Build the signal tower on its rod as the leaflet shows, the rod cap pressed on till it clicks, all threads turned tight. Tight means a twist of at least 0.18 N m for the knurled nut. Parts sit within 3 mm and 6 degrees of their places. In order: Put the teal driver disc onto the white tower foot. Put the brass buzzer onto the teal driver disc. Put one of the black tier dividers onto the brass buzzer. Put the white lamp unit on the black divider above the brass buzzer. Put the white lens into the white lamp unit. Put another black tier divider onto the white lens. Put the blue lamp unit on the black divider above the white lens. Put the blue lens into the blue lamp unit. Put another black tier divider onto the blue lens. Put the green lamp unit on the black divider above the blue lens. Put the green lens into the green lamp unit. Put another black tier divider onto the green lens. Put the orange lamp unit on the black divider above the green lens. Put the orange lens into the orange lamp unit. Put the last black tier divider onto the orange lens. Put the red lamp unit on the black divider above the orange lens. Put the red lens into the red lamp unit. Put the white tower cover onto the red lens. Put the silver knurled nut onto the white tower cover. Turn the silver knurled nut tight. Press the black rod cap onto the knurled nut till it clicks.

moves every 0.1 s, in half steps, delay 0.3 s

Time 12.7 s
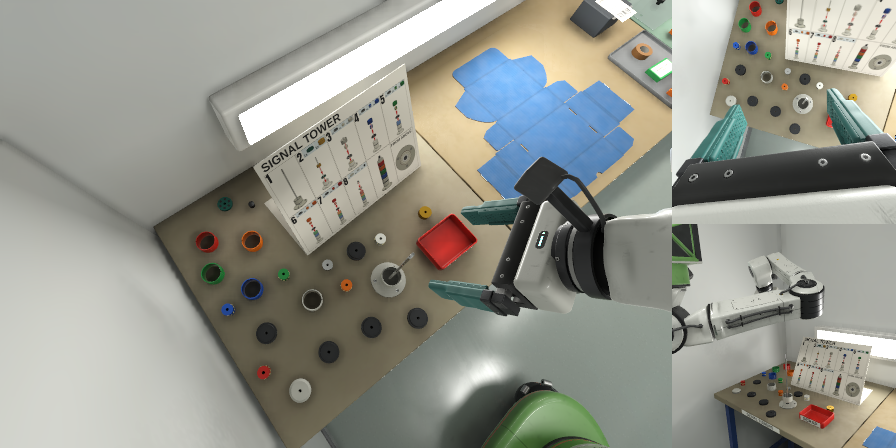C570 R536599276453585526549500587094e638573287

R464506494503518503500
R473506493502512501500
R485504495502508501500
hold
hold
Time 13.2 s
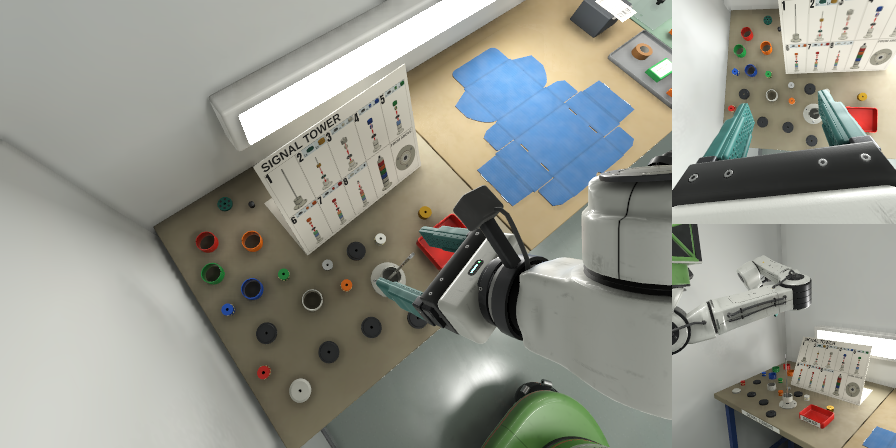C570 R522601274457582538567500574071e622569283

hold
B501501500
B504502500
B508503500
B513505500
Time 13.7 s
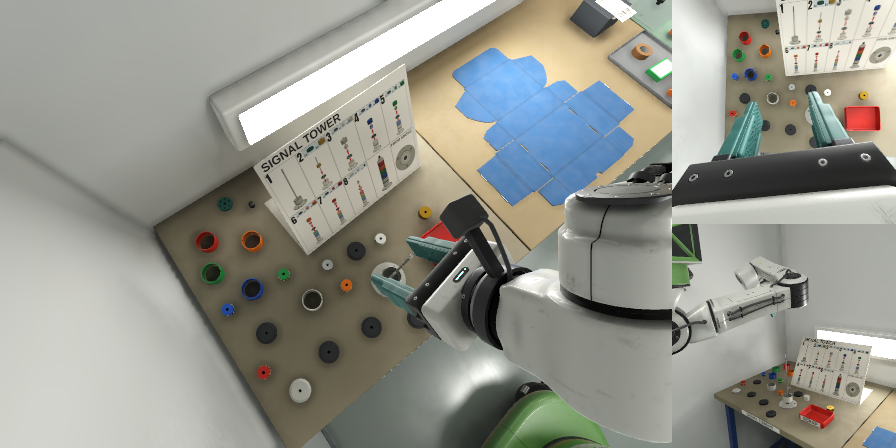C570 R520601273459581541570499572055e619569282

B516507500
B520509501
B523510501
B527511500
B530513500
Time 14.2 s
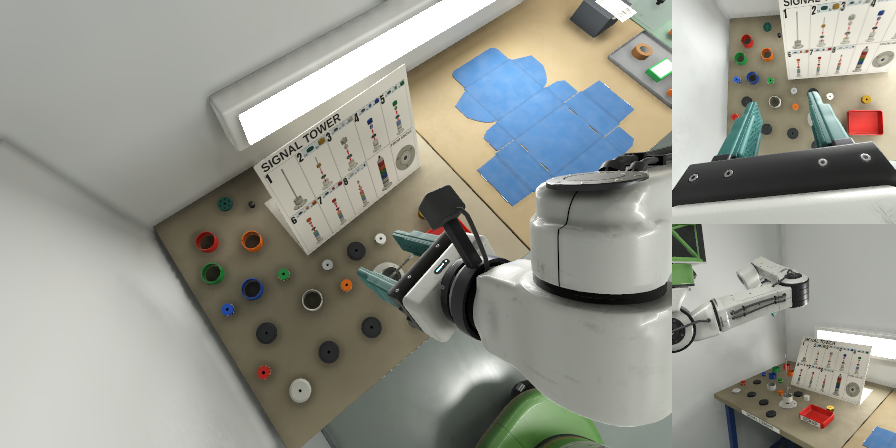C570 R515601276458581541569500572055e614569285

B532514501
B533514501
B535515501
B537516501
B538516501
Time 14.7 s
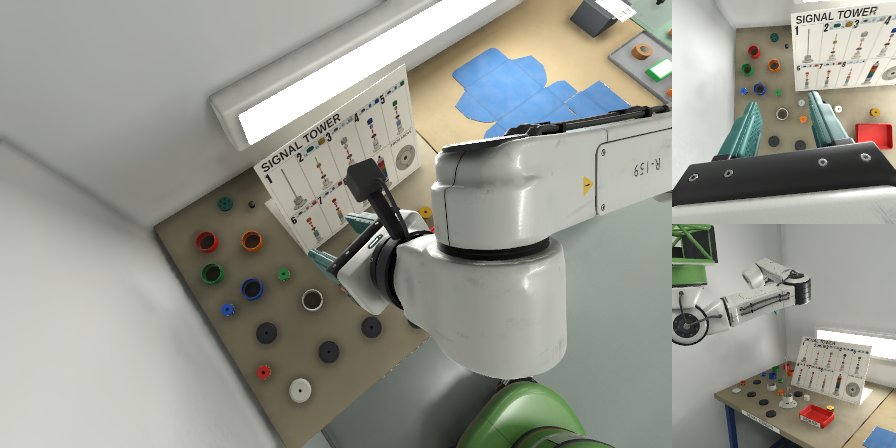C570 R499601281458581540569500572055e598569291

B538516501
B537516501
B537516500
B536516500
B534515501
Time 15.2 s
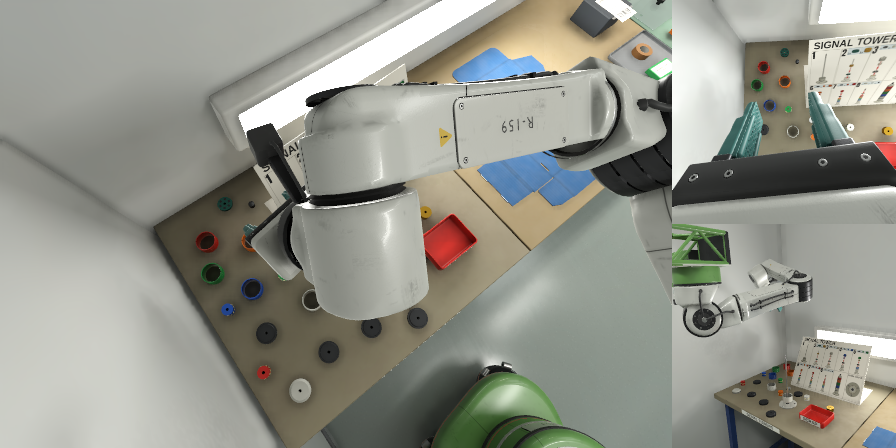C570 R479601289458581540569500572055e577569299

B532514501
B530513501
B527512501
B524510500
B521508500
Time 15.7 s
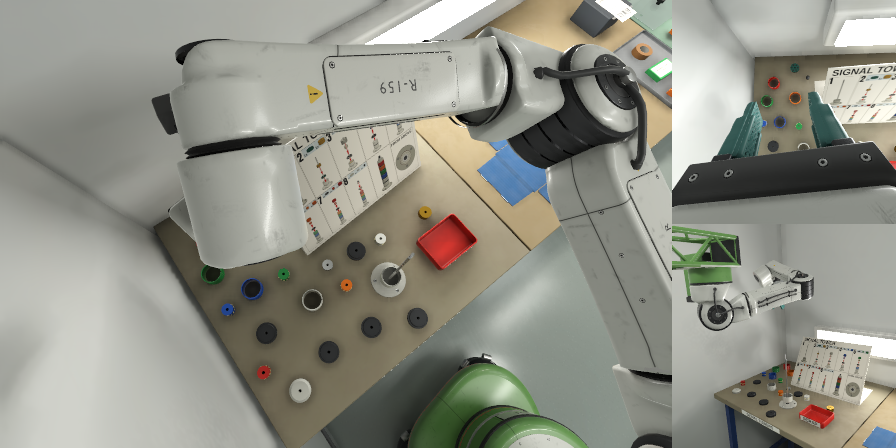C570 R459601297458581540569500573055e558569307

B517507501
B513506501
B509504500
B505502500
hold
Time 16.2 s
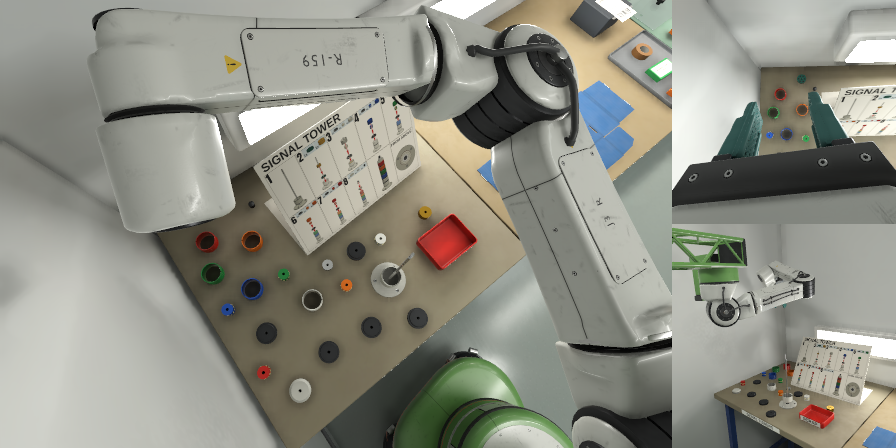C570 R446601302458581540569500573055e545569312

hold
hold
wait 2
R500506500e500506500
R500518500e500518500
R500532500e500532500
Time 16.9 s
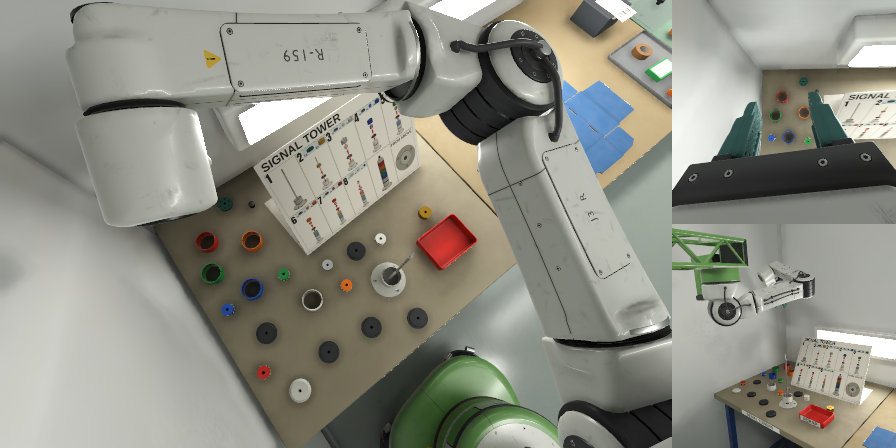C570 R443601303458581540569500573055e542569313

R500542500e500542500
R501552498e500550500
R501552498e500550500
R500548500e500548500
R502546501e500546500
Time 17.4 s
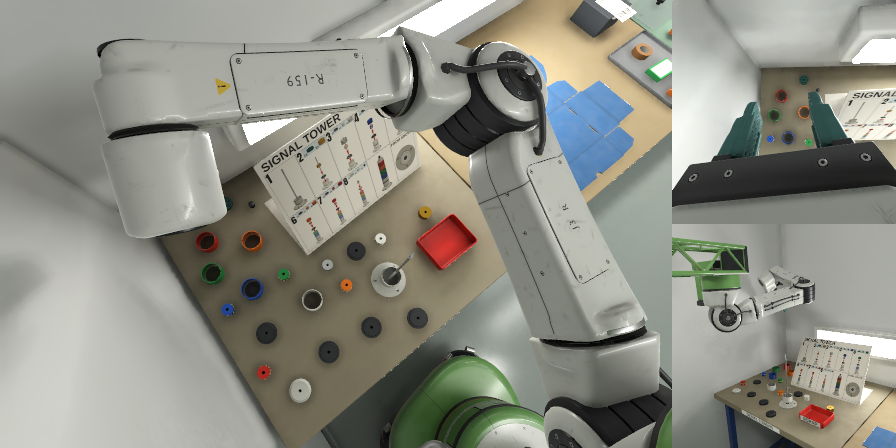C570 R443609303458581540569500573055e542575313

R502544501e500546500
R500544500e500546500
R500544500e500544500
R500542500e500542500
R500540500e500542500
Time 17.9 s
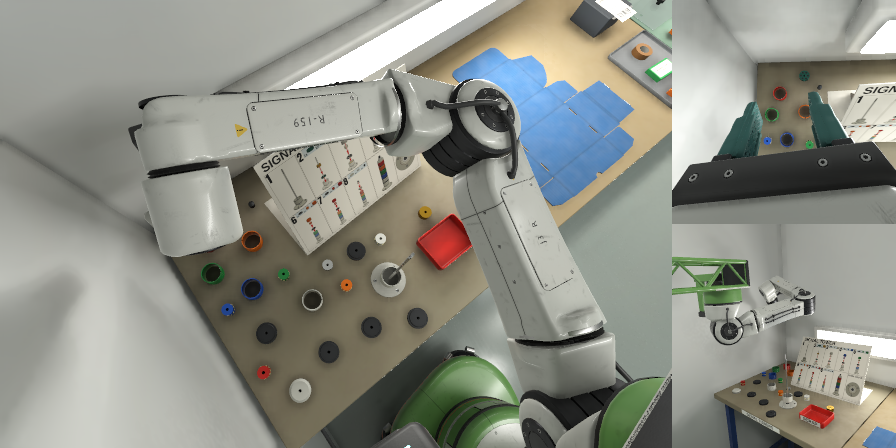C570 R443622303458581540569500573055e542588313

R500540500e500542500
R501534498e500538500
R501522498e501530498
hold
hold
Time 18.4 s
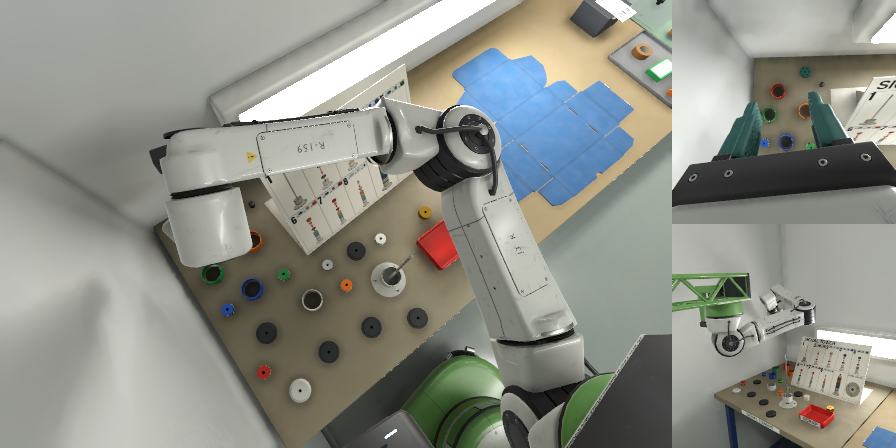C570 R443634303458581540569500573055e542599313

R500498500
hold
hold
R496514505500502500500
R492530510502506501500
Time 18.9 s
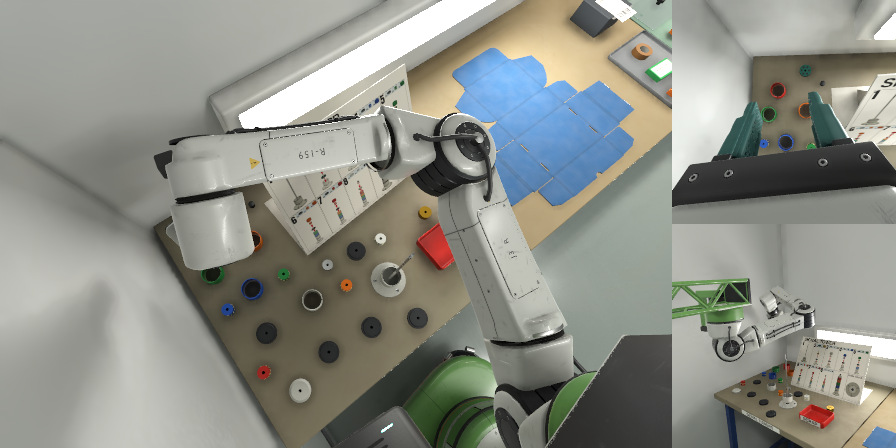C570 R443635303458581540569500573055e542603313

R485550518501514503500
R480566527503520503500
R477578537505526504500
R478580541505530504500
R480580542505534504500
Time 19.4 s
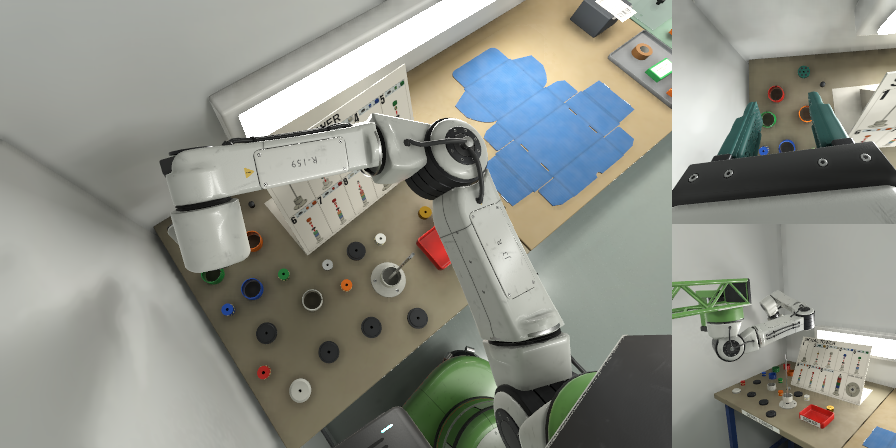C570 R441643306460581544573500568055e540606313

R480580542507534504500
R482582542507534504500
R482582542507534504500
R483584545508532503500
R483586545508530503500
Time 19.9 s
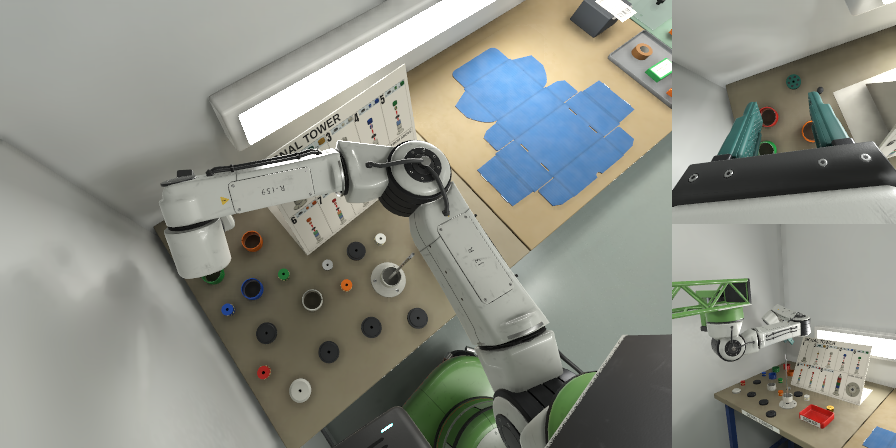C570 R435665317472577557590500544055e531615310

R485586546506530502500
R486584542506528502500
R487574538506522502500
R492562531504518501500
R494544523502514501500
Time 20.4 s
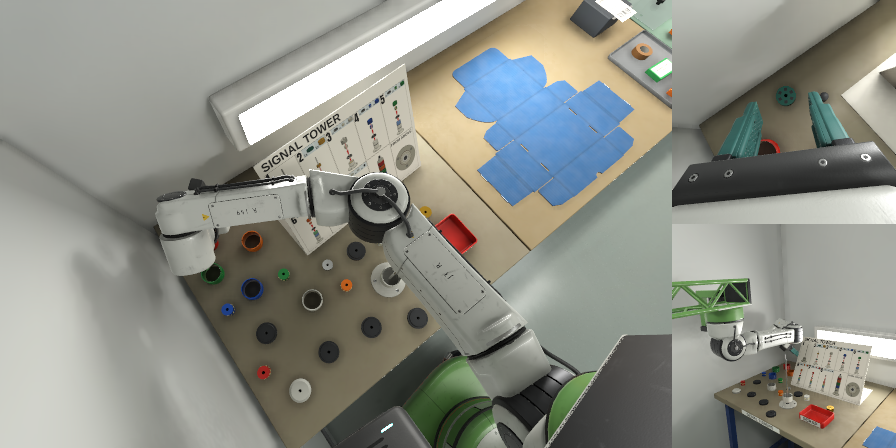C570 R431688329489573567599500516055e519628303

R496528513502508501500
R498512506502504501500
hold
hold
hold
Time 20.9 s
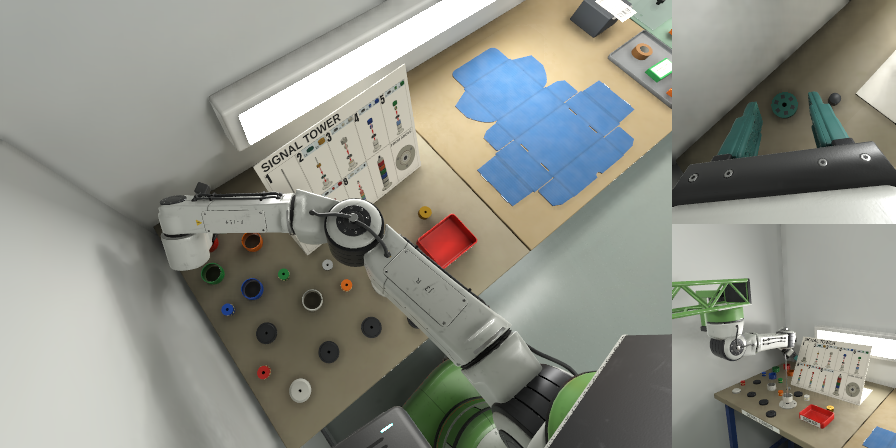C570 R429701335498571571600500503055e510636295

hold
hold
R500498500
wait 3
R500508506
R497518514
R497530520
R497536522
R497536520
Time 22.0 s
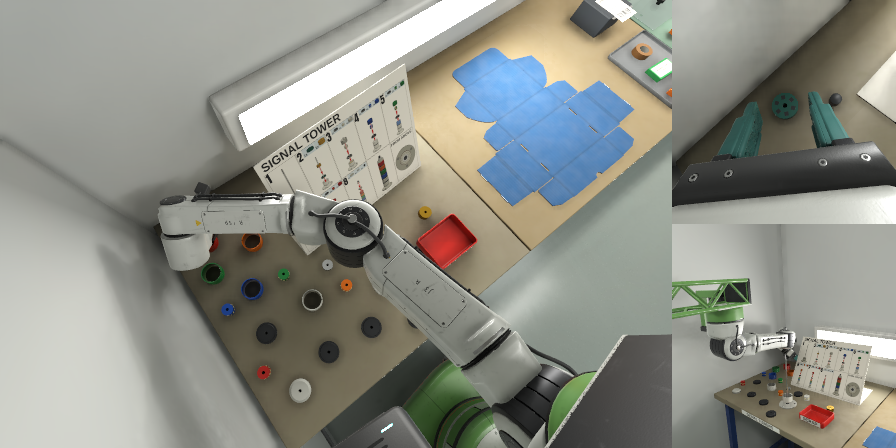C570 R429701336498571571600500503055e510636294

R499530516
R500520513e491502489
R499512508500498500480e492496493
R501504504
R502504501
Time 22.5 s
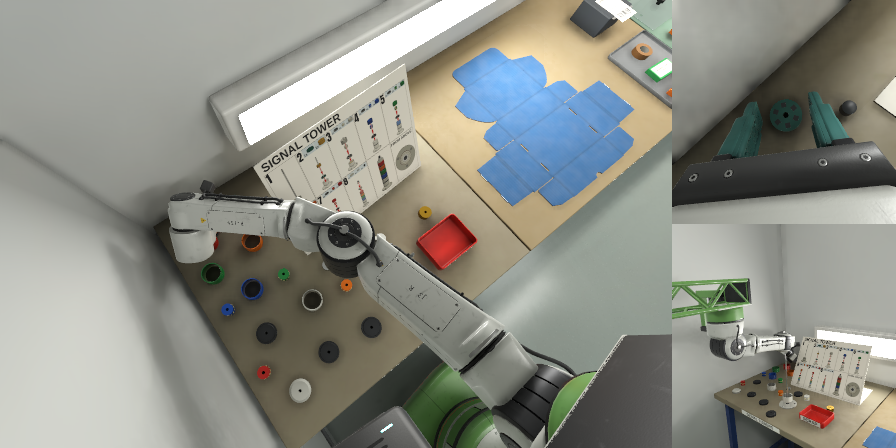C570 R428710341498571571600500503055e507641290

hold
R500500500
hold
hold
hold
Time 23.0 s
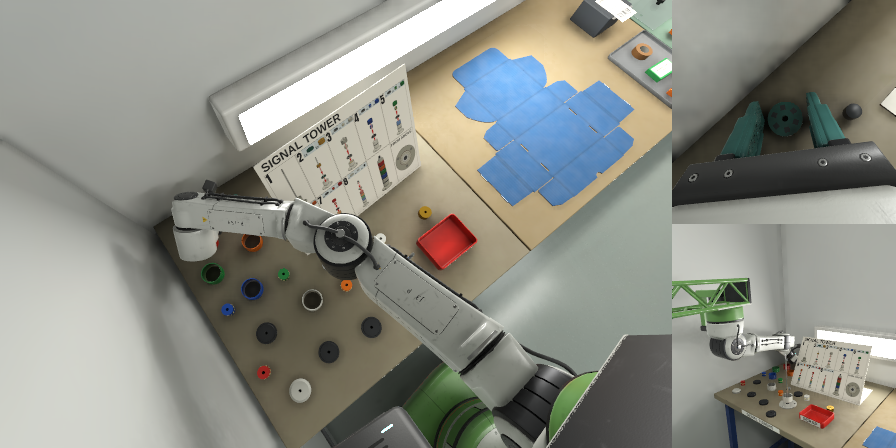C570 R428712342498571571600500503046e507640289

R500500500500502500494
hold
R500500500500500500500
hold
R501498498
R501484490
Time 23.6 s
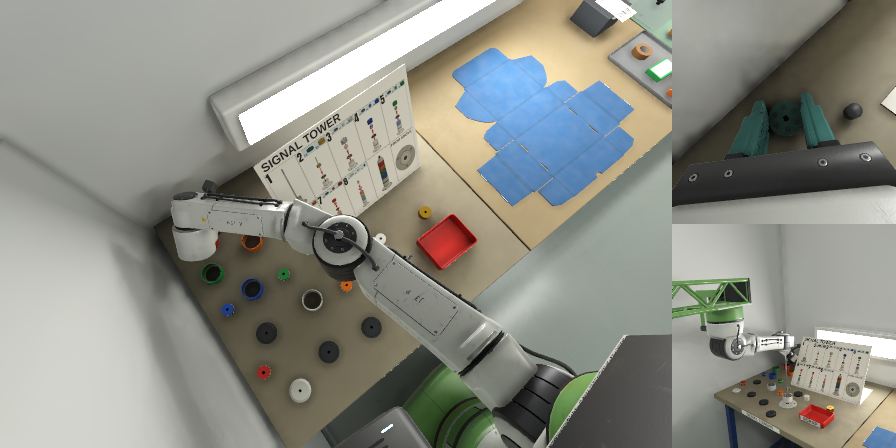C570 R428712342498571571600500502039e506640289

R503466480500496500500
R507442466500490500500
R513424456500482500500
R525412449500474500500
R537412447498468499500
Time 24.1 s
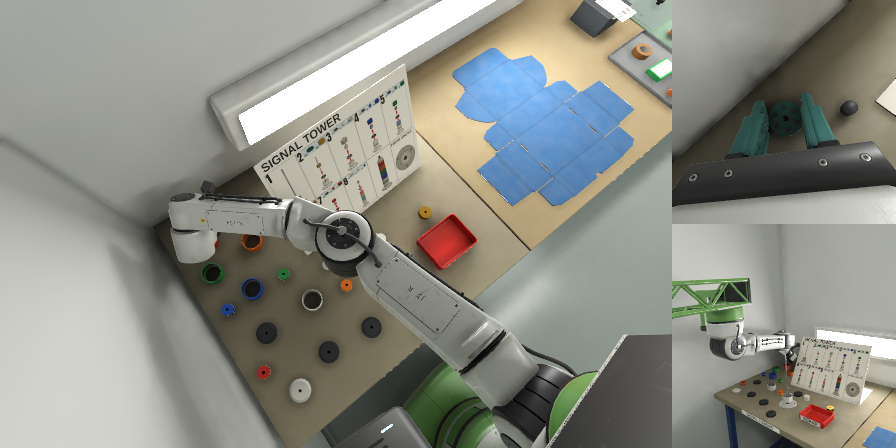C570 R428708340497571571600500504039e508639291

R548420451499464497500
R555428455501462498500
R560438459500462500500
R561444462498462499500
R560448465498460499500
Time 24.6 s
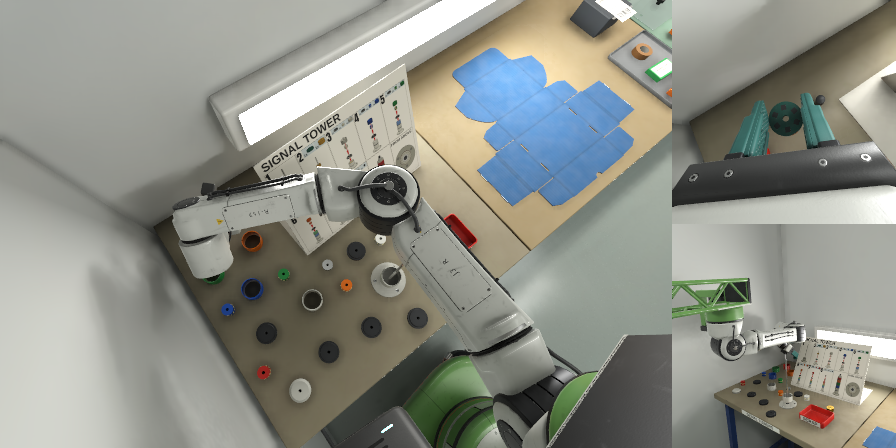C570 R435687327480571568596500528039e525625307

R560452465500460500500
R562454466500462500500
R563456464500460500500
R565456465500460500500
R566458465500460500500
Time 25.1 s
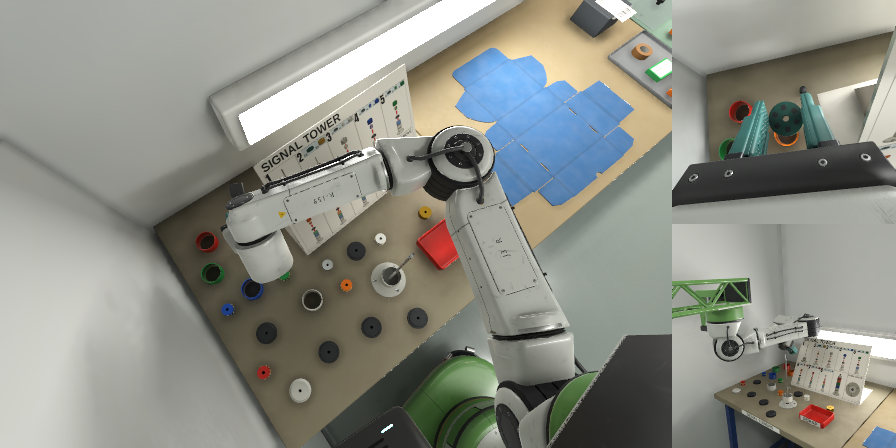C570 R452673317458571557580500560039e551614317

R568458466498460499500e611460491
R571458465498460499500
R575456464500460500500
R580454463499460502500
R586452463497460501500
